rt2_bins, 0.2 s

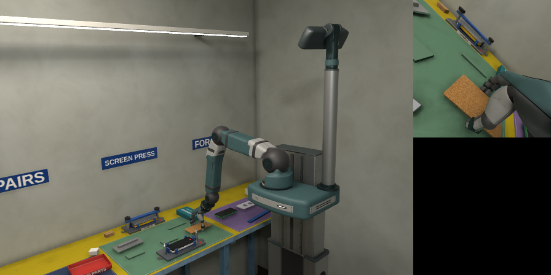R 77 -542 16, 0 -2 -100, 1 -100 2, 71, tips 15 5 124, 21 91 125, 4 90 125. Base. Camera 1147 866 871, -62 -76 -19, -77 64 -4

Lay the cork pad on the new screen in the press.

0 128 128 128 128 128 128 92 128 131 128 128 123 128 128 124 128 128 128 128
